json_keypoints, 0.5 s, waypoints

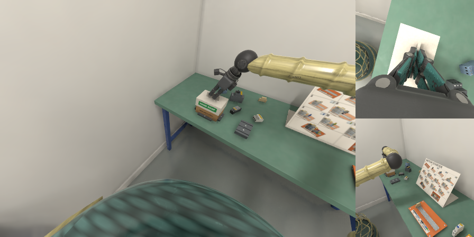R 742 14 145, 15 39 -91, 95 -33 1, 5. Base. Camera 126 26 556, 65 22 -73, 33 -95 0
{"arm": {"points": [724.9, -33.3, 254.2, 730.5, 17.8, 145.1, 754.2, 9.6, 145.3]}, "base": [0.0, 0.0, 0.000]}

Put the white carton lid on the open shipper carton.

{"arm": {"points": [724.8, -33.7, 244.6, 731.0, 16.4, 135.2, 749.9, 9.8, 135.1]}, "base": [-0.1, 0.0, -0.001]}
